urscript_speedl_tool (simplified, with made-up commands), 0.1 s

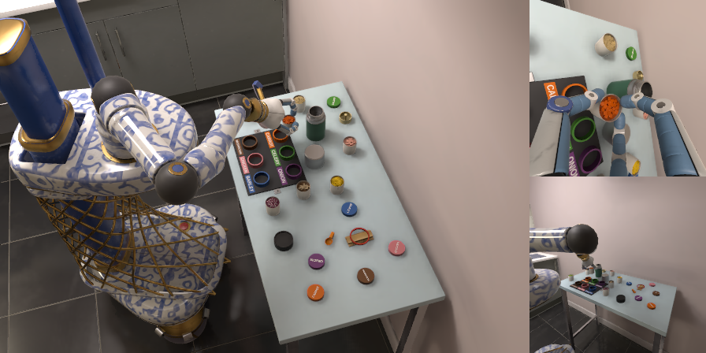R 1 1292 1167, 55 69 47, 82 -37 -43, 29, tips 0 -30 147, 11 6 142, -20 15 146. Camera 2139, -5 80 59, 100 6 0

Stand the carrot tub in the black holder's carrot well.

speedl(in_tool([-0.038, -0.111, 0.053, 0.07, -0.04, -0.06]), a=5)
rq_move(229)
set_thumb([0.000, 0.000, 0.000])
set_index([0.000, 0.000, 0.000])
set_middle([0.000, 0.000, 0.000])
